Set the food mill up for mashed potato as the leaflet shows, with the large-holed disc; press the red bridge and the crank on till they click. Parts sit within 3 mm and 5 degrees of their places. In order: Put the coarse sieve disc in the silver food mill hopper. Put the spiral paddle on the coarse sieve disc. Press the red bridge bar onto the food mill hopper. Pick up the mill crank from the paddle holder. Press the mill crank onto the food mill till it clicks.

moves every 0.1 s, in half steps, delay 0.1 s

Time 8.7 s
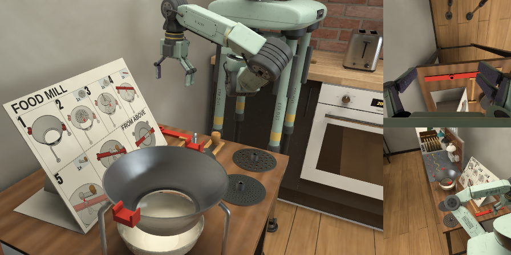C526 R488587523500600500585500448120e557551470

hold
B500501500
B501503499
B502506498
B502509497
B503512495
B504516494
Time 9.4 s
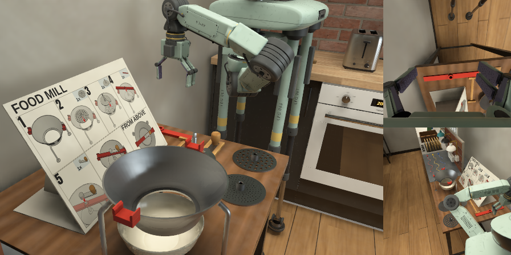C526 R490587521500600500585500447120e559551468

B504518494
B505521493
B506524492
B507526490
B507529489
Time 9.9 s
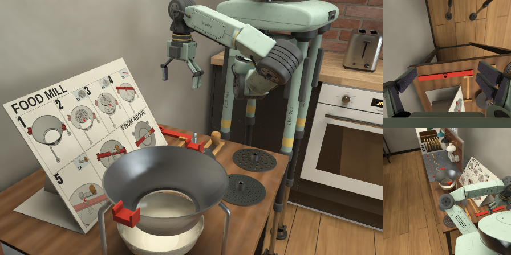C526 R496587515500600500583500445120e564551460

B507531489
B508534488
B509535488
B510537487
B510538487
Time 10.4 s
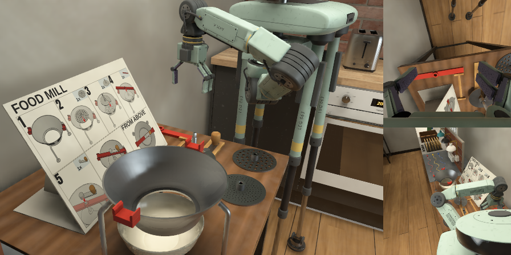C526 R505587506500600500581500441120e571551447

B510539486
B510541485
B511542485
B511544485
B511544484
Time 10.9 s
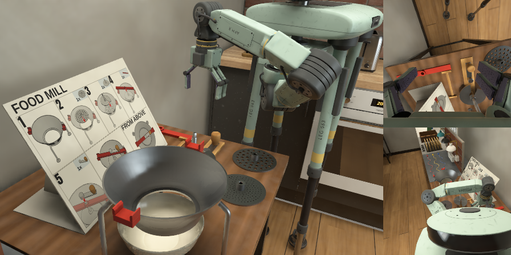C526 R516587494500600500577500437120e578551431

B511544484
B511544484
B512545484
B512544484
B511545484
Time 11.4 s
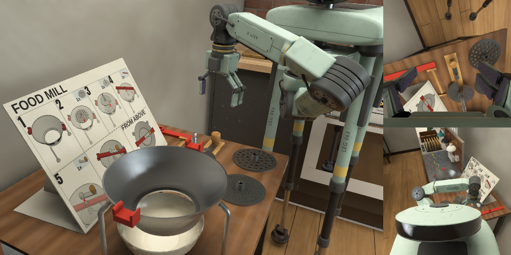C526 R527587480500600500573500432120e585551413

B511544485
B511543485
B511542485
B510540486
B509538486
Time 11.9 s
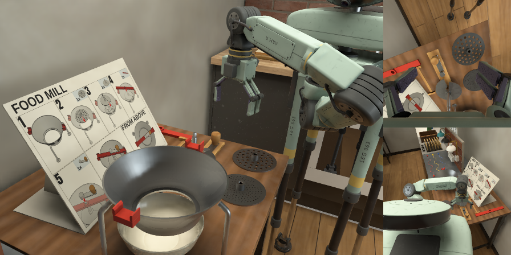C526 R537587465500600500569500428120e591551395

B509537487
B509535487
B509533488
B508532489
B507530490
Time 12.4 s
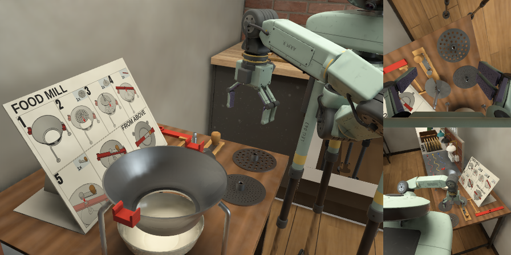C526 R545587453500600500566500425120e595551381

B507528490
B507525491
B506522492
B504519493
B503516494
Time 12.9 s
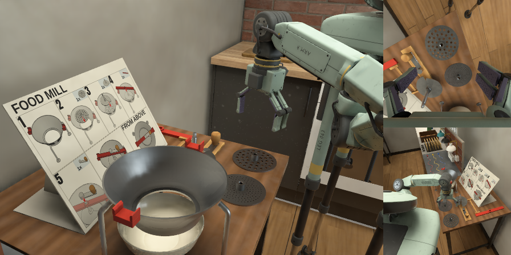C526 R550587444500600500563500422120e598551371

B503513495
B503510497
B502508498
B501505498
hold
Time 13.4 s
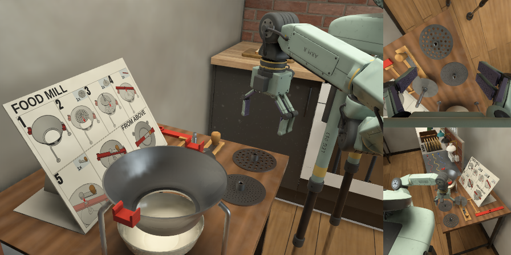C526 R552587440500600500562500421120e599551367

hold
hold
hold
R501516512500488500460
R503532524500474500460
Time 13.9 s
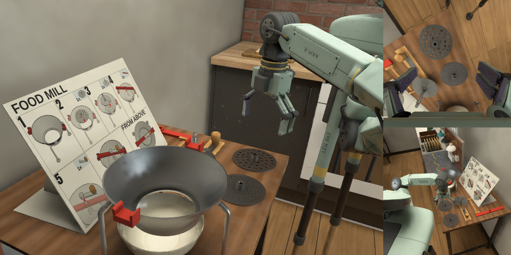C526 R552587440500600500563500422120e599550367

R504550538500460500460e472504509
R504562548500450500460e442530505
R504568550502448500460e436536507
R504566546502448500460e441532509
R504556534502456500460e456530508
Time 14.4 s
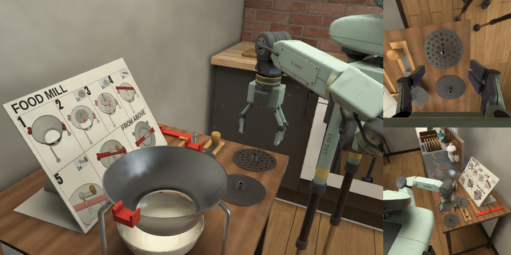C526 R553602452500600500589500454085e586555370

R503544518500466500467e478518503
R500522506500482500500
hold
R500500500
hold
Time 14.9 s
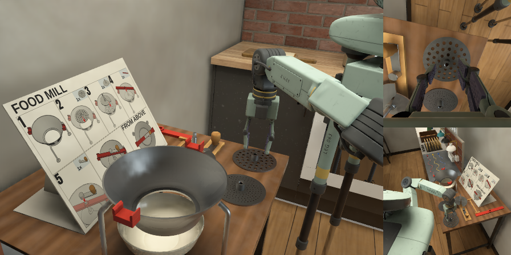C526 R553610455500600500596499474048e583557371

R500502500
R500518500
R498536500
R498540500
R500530500
